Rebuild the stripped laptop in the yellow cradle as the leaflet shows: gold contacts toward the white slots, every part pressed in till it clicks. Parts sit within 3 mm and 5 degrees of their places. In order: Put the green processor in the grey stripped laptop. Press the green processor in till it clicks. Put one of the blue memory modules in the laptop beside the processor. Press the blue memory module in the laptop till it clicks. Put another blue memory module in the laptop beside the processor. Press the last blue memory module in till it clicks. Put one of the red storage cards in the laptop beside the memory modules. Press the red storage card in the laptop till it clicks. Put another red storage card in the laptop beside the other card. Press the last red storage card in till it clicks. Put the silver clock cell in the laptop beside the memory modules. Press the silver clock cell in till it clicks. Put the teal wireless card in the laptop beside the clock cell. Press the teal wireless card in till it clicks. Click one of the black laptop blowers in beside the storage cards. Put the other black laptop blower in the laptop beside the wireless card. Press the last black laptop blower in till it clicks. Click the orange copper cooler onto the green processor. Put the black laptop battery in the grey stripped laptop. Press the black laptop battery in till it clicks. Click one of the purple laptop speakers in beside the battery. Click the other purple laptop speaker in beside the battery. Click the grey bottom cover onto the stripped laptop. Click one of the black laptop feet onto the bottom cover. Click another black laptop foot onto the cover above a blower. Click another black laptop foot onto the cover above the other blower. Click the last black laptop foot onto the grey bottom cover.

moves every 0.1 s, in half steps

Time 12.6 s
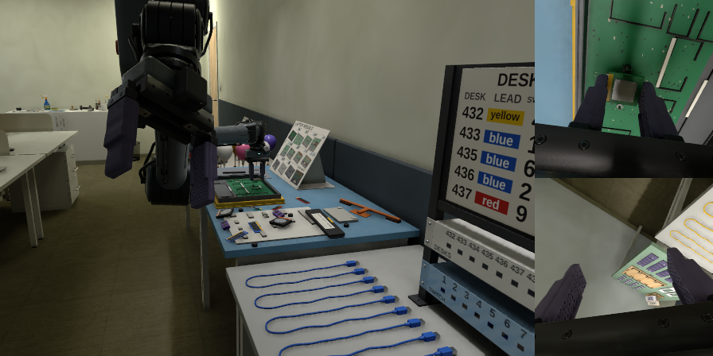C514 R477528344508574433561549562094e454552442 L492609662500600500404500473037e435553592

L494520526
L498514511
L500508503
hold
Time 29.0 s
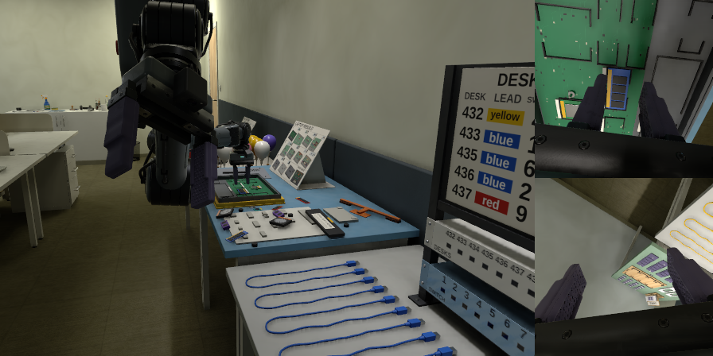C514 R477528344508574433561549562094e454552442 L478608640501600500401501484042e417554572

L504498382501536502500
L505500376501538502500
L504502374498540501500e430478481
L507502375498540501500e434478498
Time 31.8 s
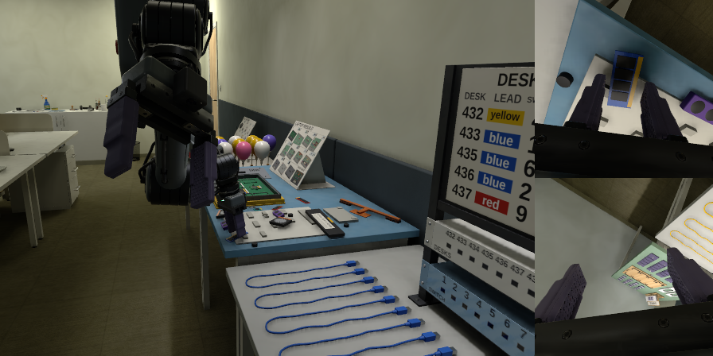C514 R477528344508574433561549562094e454552442 L481619535518598504444507582042e424549608

L502508499
hold
L500500500
L500500503500500500483
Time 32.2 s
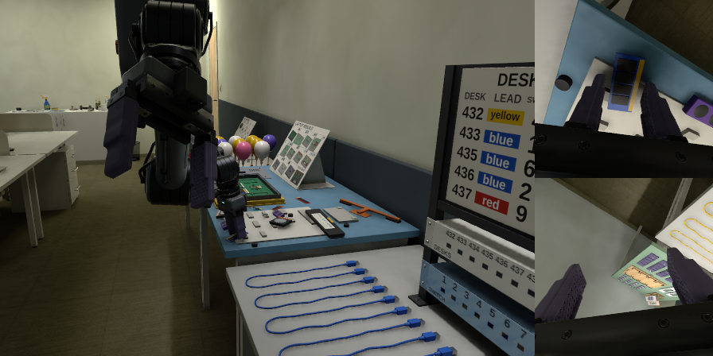C514 R477528344508574433561549562094e454552442 L481620534518598504444507582042e424549608

hold
L500500500
hold
hold
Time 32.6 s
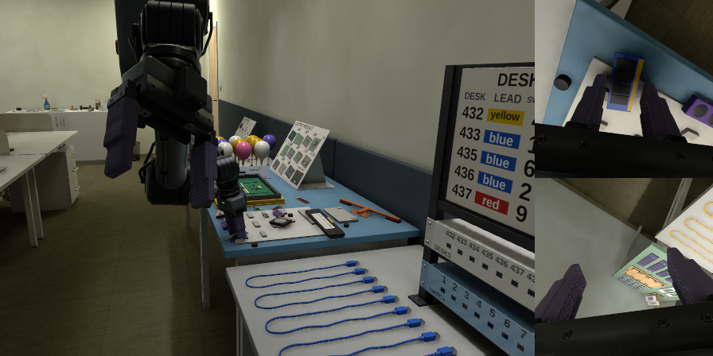C514 R477528344508574433561549562094e454552442 L481620535518598504444507582034e424549608

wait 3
L500500500500500500494
hold
hold
Le492502496
Le486504490
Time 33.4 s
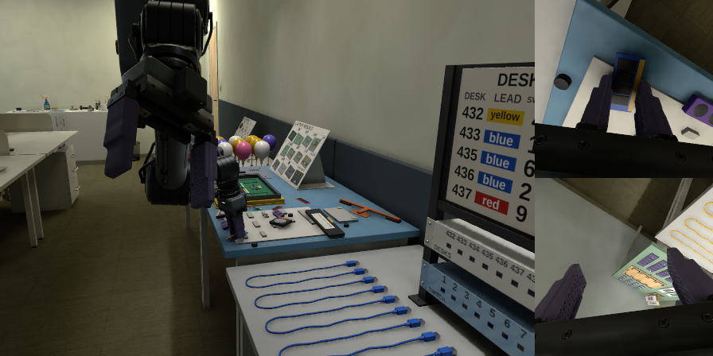C514 R477528344508574433561549562094e454552442 L481620535517598504444507582029e423549608

L499500498e489504488
Le492504489
Le492504486
Le490504483
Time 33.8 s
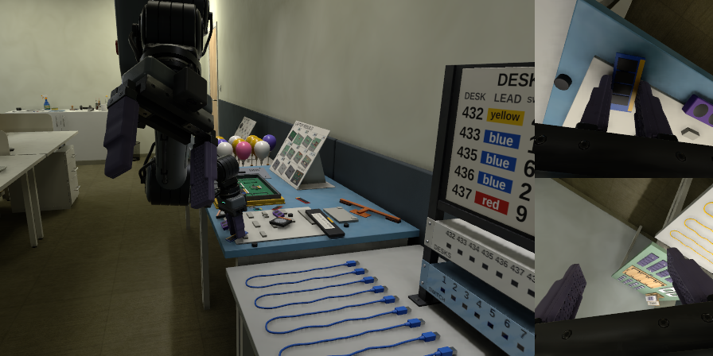C514 R477528344508574433561549562094e454552442 L481620535517598503444507582029e420550604

Le490504483
L500494507500502500500
L499484516501506502500
L497464541501516509500
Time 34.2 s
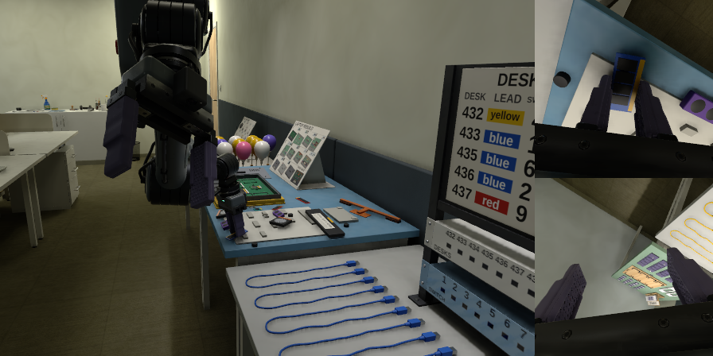C514 R477528344508574433561549562094e454552442 L481619536517598503445507584029e418550603

L496444567502528516500
L493446591501536519500
L492462606500542517500
L491478615500546514500
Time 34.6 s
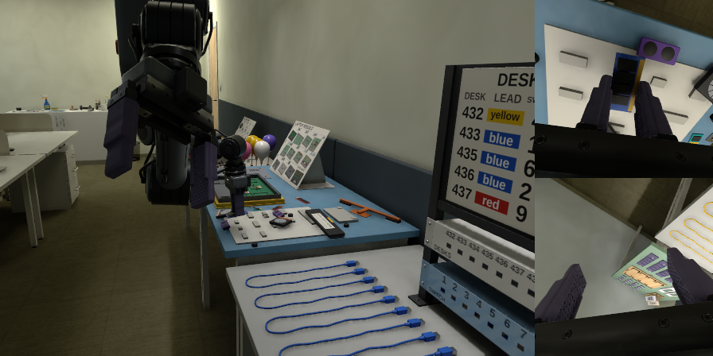C514 R477528344508574433561549562094e454552442 L480608555505600500469501595029e398547598

L492492619501548509500
L494500622501548504500
L491502622501548502500
L490502620503550500500
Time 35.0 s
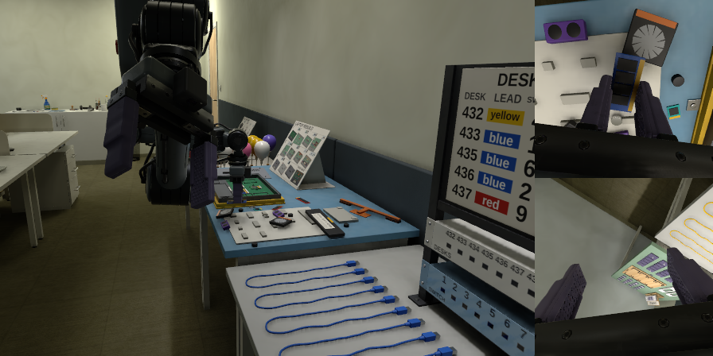C514 R477528344508574433561549562094e454552442 L478607581500600499505501600029e387545576

L493502621503550500500
L494500622503548500500
L496500621502548499500
L494500620502550499500e578522481
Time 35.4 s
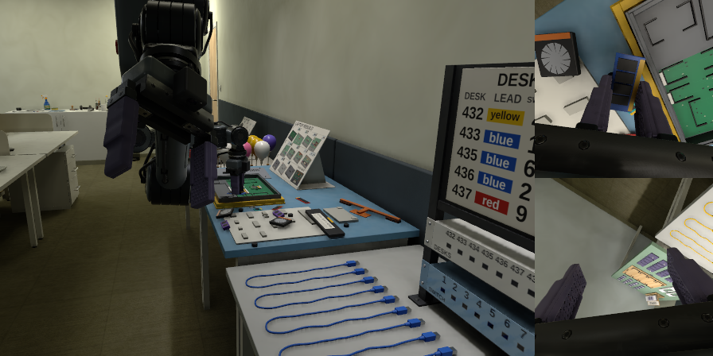C514 R477528344508574433561549562094e454552442 L476607608500600500541500591029e399548560

L493502618500550500500e579524507
L496500621501550502500e581522528
L496500621502548499500e580520544
L496500621502548499500e572516557
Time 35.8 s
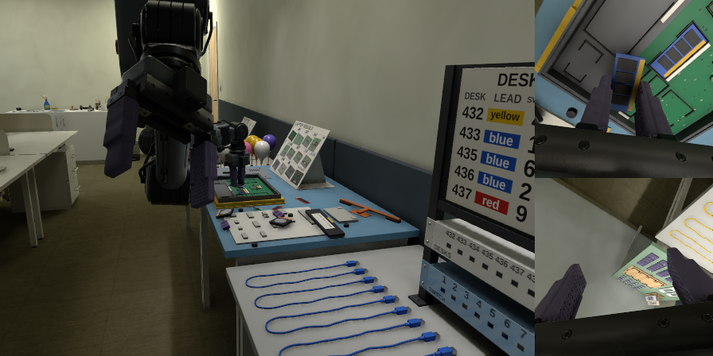C514 R477528344508574433561549562094e454552442 L474607635500600499572500569029e417553564

L496500621503550498500
L496498618503548498500
L494500612503544500500
L496508591501536502500
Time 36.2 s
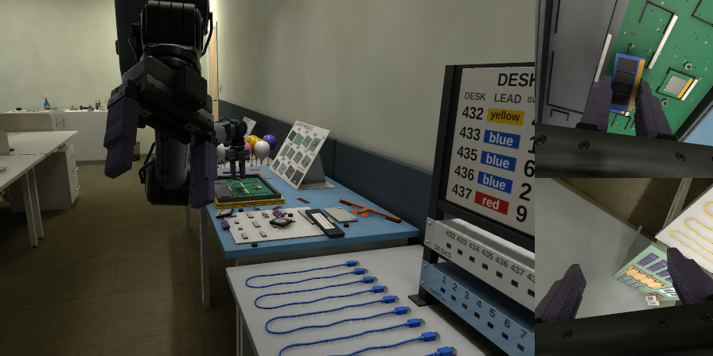C514 R477528344508574433561549562094e454552442 L472607660501600501592499539029e430554581

L498518566501526502500
L498520536503516500500
L498518511
L501510502
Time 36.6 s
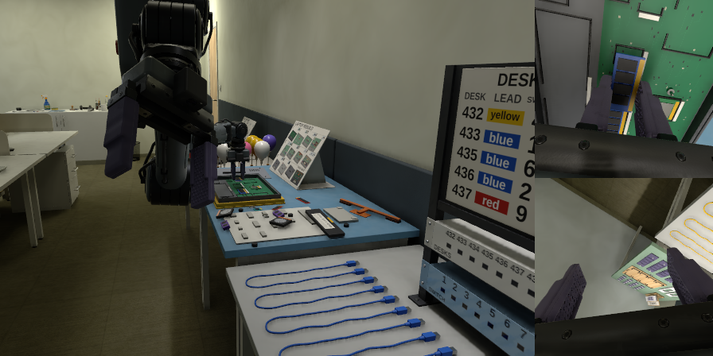C514 R477528344508574433561549562094e454552442 L472611670500600501596500526029e431553590

L502504499500500500500
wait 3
L500500500
hold
L500502500
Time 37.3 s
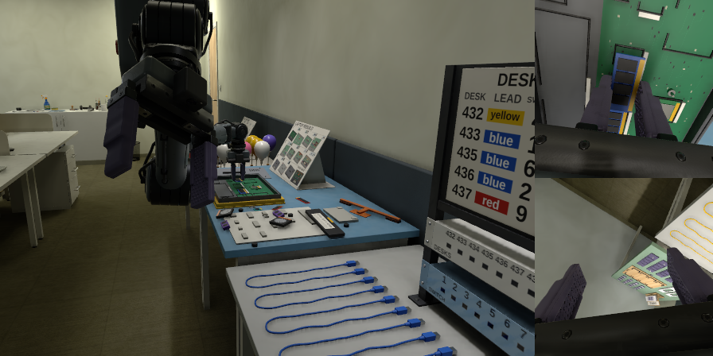C514 R477528344508574433561549562094e454552442 L472612670500600501596500526029e431553590

L500508500
L498514501
L500516503
L501516502500498500500
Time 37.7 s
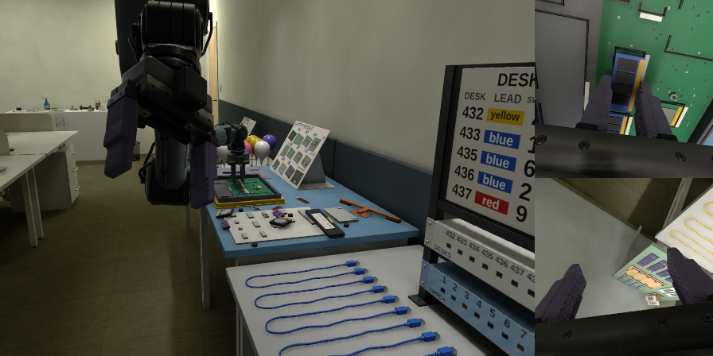C514 R477528344508574433561549562094e454552442 L472614670500600501596500526029e430553591

L500516500
L500514500
L500512500
L500506500
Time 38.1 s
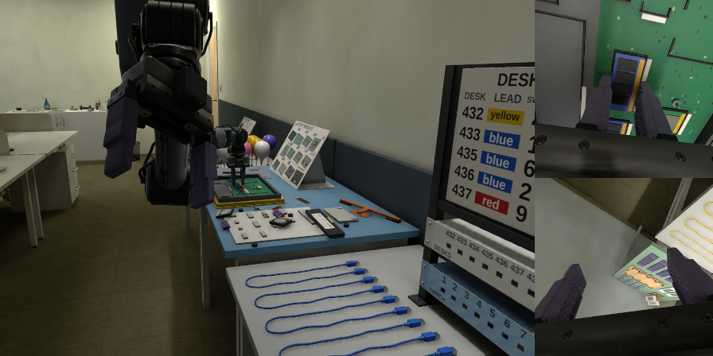C514 R477528344508574433561549562094e454552442 L472617670500600501596500527029e429553592

L500502500500500500510
L500502500500500500506
hold
hold
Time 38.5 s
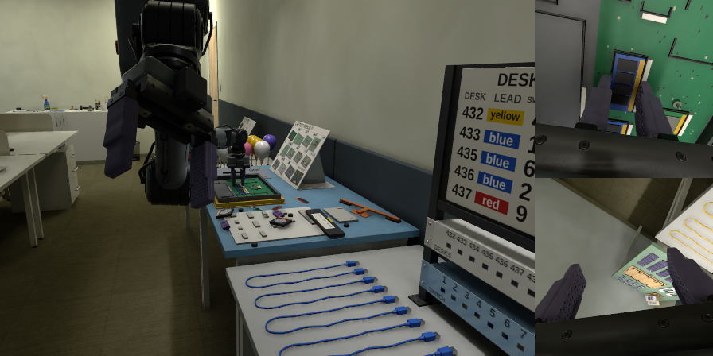C514 R477528344508574433561549562094e454552442 L472618670500600501596500527035e429553592

hold
hold
L500498500
L500492500
L500490500
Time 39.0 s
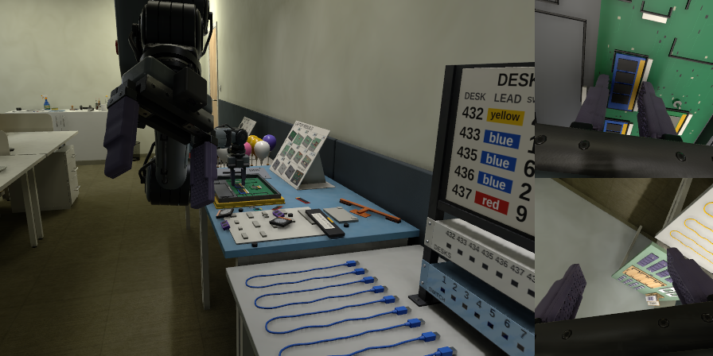C514 R477528344508574433561549562094e454552442 L472617670500600501596500527035e429553591

L500494500
L500498500
hold
hold
L500500500500500500472
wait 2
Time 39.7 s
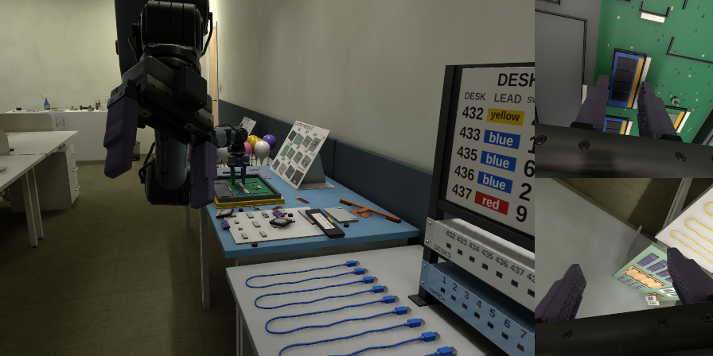C514 R477528344508574433561549562094e454552442 L472616670500600501596500527035e429553591

hold
hold
hold
hold
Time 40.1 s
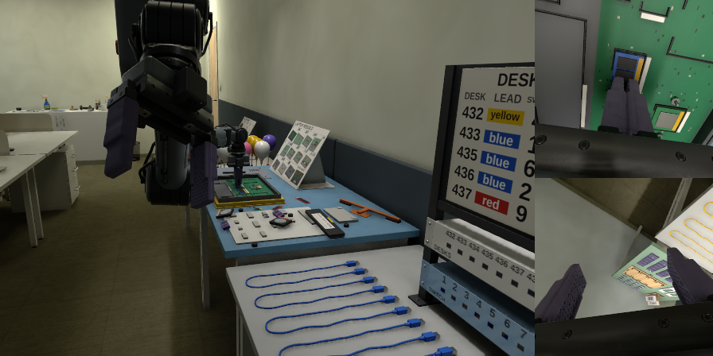C514 R477528344508574433561549562094e454552442 L472616670500600501596500527004e429553591

hold
L498502501
L496504505497500500500
L496508508
L497514507
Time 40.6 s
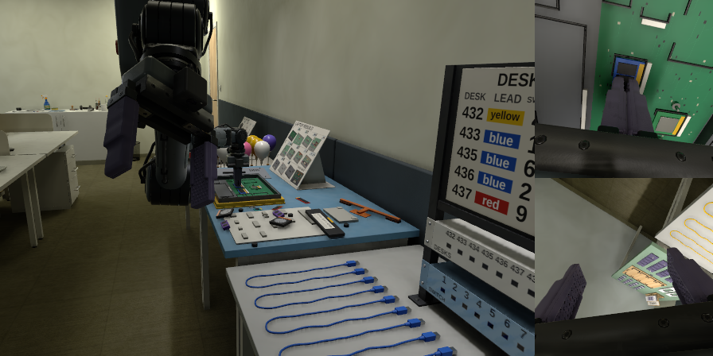C514 R477528344508574433561549562094e454552442 L471617671500600500596500527004e430553592

L498516501
L499518498
L499520498
hold
hold
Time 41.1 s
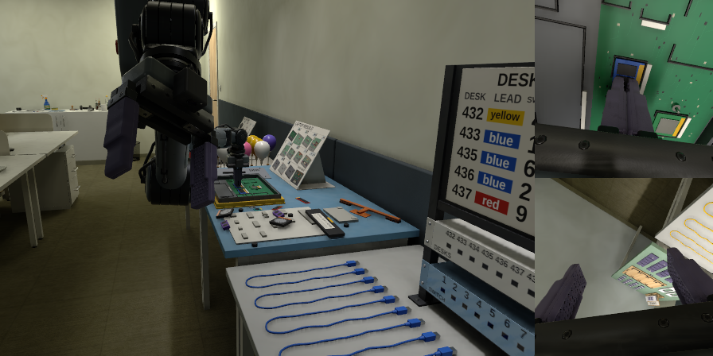C514 R477528344508574433561549562094e454552442 L471618671500600500596500527004e430553593

L500500500
L500482500500500500530
L503458498500502500500
L509448491500504500500
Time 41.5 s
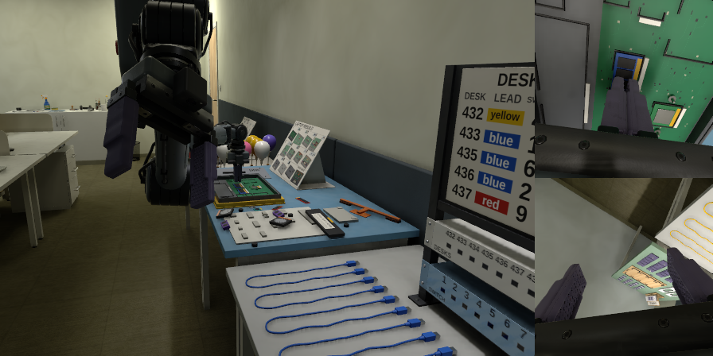C514 R477528344508574433561549562094e454552442 L472612671500600500596500526004e432553592

L521462470500508500500
L533480447500512500500
L547494422500518500500
L558498409500522500500
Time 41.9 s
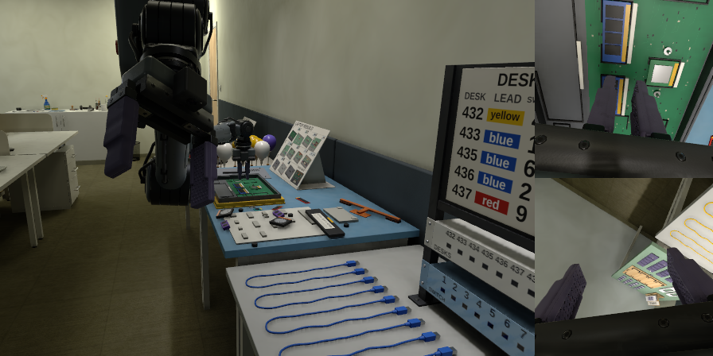C514 R477528344508574433561549562094e454552442 L480608658500600500599500515028e433554584

L564500403500524500500
L565502402500526500500
L564502400500526500500
L564500400499526498500
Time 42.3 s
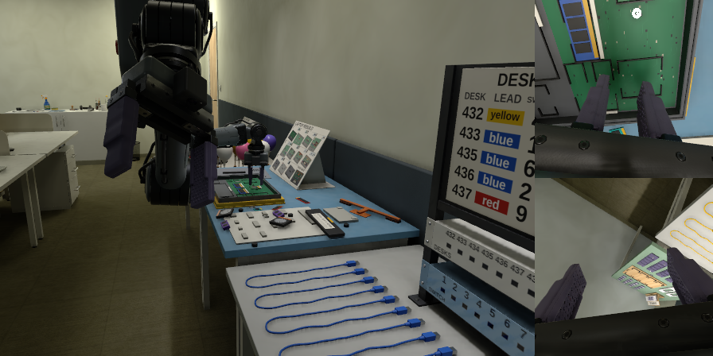C514 R477528344508574433561549562094e454552442 L494608636500600501600500496034e429554576

L564500400497524500500
L565500402494524499500
L563502406487524495500
L559504414480522492500
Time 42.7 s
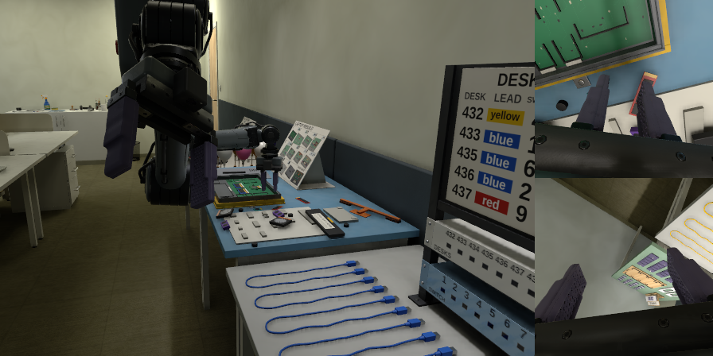C514 R477528344508574433561549562094e454552442 L508608614502600494597497478034e431554572

L546514433480518492500
L529522455484512494500
L514522478490506497500e503498490
L504516492e492500499
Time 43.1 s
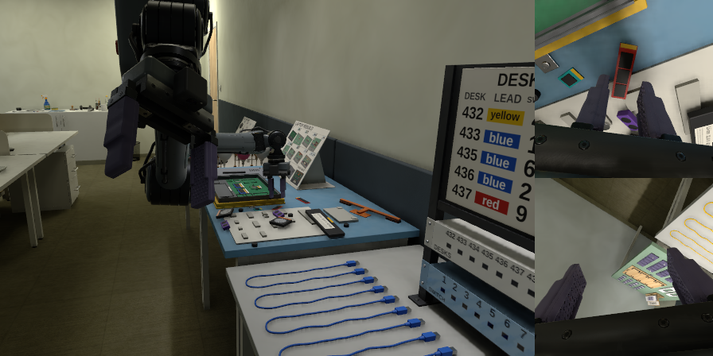C514 R477528344508574433561549562094e454552442 L513612606504599483595491471034e437552567

hold
L500502503
hold
hold
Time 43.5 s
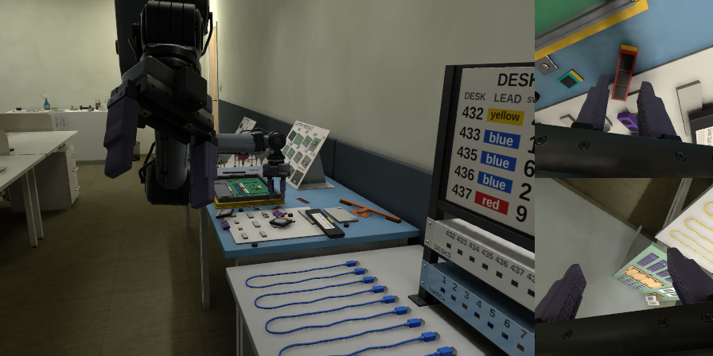C514 R477528344508574433561549562094e454552442 L513613606504599484595491471034e436553567

L500506500
L500512500
L499522498500500497500
L500530497
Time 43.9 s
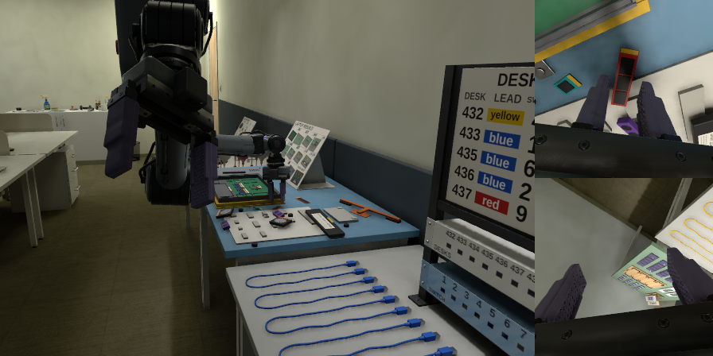C514 R477528344508574433561549562094e454552442 L513616606505599484595490471034e436553568

L501530494
L502524496
L500516497
L500508500
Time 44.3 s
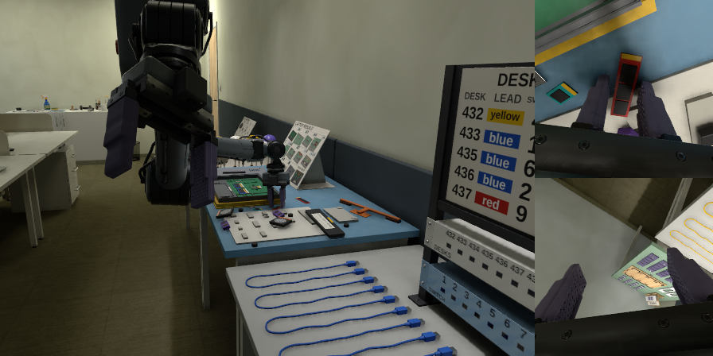C514 R477528344508574433561549562094e454552442 L513621605505599484595490471034e434553570

L502504499
hold
L500500500
L500500500500498500483
